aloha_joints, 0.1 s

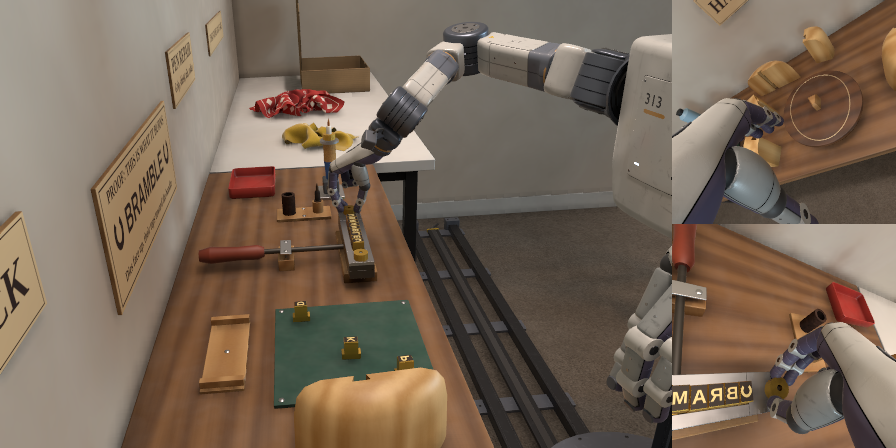R joints 106 75 -117 121 -130 81 -83, 490 -403 71, 0 0 -100, 71 -71 0, 17, tips 14 31 124, 24 62 126, 6 63 125, -10 41 60, -21 40 54. L joints 55 71 -18 113 74 -98 28, 490 400 271, 0 0 -100, -100 0 0, 96, tips 15 12 123, 21 -106 124, 4 -106 125, -13 -107 122, -28 -104 102. Torso joints 591. Base. Camera 818 654 539, -25 -87 -42, -96 29 -3
[0.964, 1.243, -0.318, 1.968, 1.289, -1.704, 0.482, 1.00, 0.015, 0.012, 0.123, 0.021, -0.106, 0.124, 0.004, -0.106, 0.125, -0.013, -0.107, 0.122, -0.028, -0.104, 0.102, 1.859, 1.315, -2.047, 2.120, -2.266, 1.407, -1.441, 0.18, 0.014, 0.031, 0.124, 0.024, 0.062, 0.126, 0.006, 0.063, 0.125, -0.010, 0.041, 0.060, -0.021, 0.040, 0.054, 0.591, 0.000, 0.000, 0.000]

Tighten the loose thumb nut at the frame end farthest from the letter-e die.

[0.966, 1.243, -0.319, 1.969, 1.288, -1.705, 0.483, 1.00, 0.015, 0.012, 0.123, 0.021, -0.106, 0.124, 0.004, -0.106, 0.125, -0.013, -0.107, 0.122, -0.028, -0.104, 0.102, 1.789, 1.129, -1.983, 1.988, -2.090, 1.724, -0.928, 0.02, 0.015, 0.045, 0.120, 0.023, 0.054, 0.123, 0.006, 0.057, 0.123, -0.010, 0.042, 0.057, -0.021, 0.041, 0.052, 0.591, 0.000, 0.000, 0.000]
